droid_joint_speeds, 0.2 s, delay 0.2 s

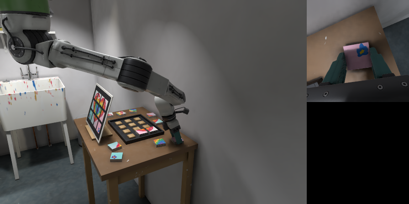R joints 75 80 -116 77 -114 50 56, 794 -339 20, 26 -22 -94, -64 -77 0, 50. Torso joints 502. Base. Camera -35 -734 525, 79 52 -32, 55 -84 1

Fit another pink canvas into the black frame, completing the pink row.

[0.04, 0.12, 0.05, 0.14, 0.07, 0.09, 0.02, 0.58, 0.001, 0.000, 0.000, 0.00]
